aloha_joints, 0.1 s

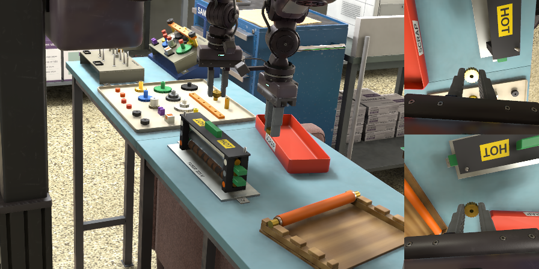R joints 94 34 -113 104 -69 -2 -15, 441 -134 150, -1 0 -100, 10 99 0, 23. L joints 89 37 -108 106 -73 -6 52, 432 141 150, 0 0 -100, -96 28 0, 23. Torso joints 930. Base. Camera -332 -1357 706, 41 83 -37, 91 -41 6
[1.561, 0.652, -1.882, 1.853, -1.266, -0.097, 0.908, 0.21, 1.637, 0.595, -1.976, 1.821, -1.200, -0.035, -0.259, 0.21, 0.930, 0.000, 0.000, 0.000]

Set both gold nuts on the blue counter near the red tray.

[1.546, 0.610, -1.871, 1.698, -1.266, -0.066, 0.934, 0.00, 1.598, 0.578, -1.934, 1.732, -1.222, -0.039, 0.113, 0.00, 0.933, 0.000, 0.000, 0.000]
